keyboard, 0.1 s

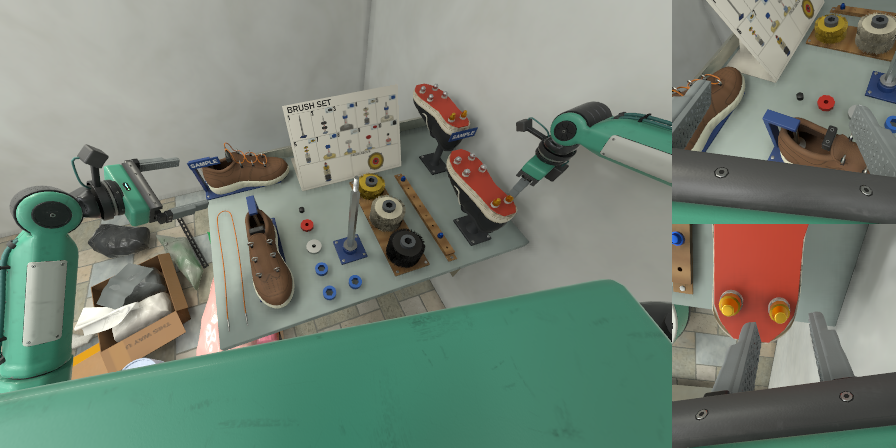R 497 533 472, 4 100 8, 77 -8 64, 39. L -316 412 376, 60 44 67, 61 29 -74, 110. Base. Camera 765, 0 83 55, 100 0 0

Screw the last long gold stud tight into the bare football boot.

R> d2 r14 w2 i5 q6 l4 z8
